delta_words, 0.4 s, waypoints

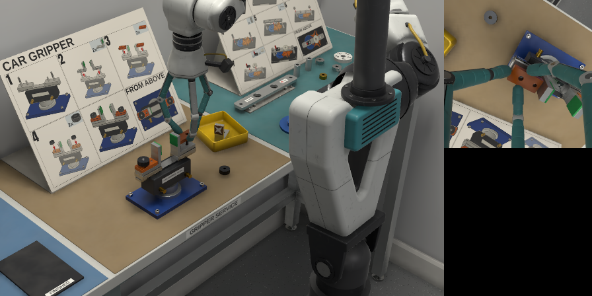R -53 845 1345, 0 100 0, -69 0 -72, 23, tips 0 -17 199, 16 10 199, -15 9 199. Camera 976, 1 55 84, 100 -2 0

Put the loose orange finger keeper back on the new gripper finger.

R down 11 ccw 1 close 15t500502500i495498499m506499499
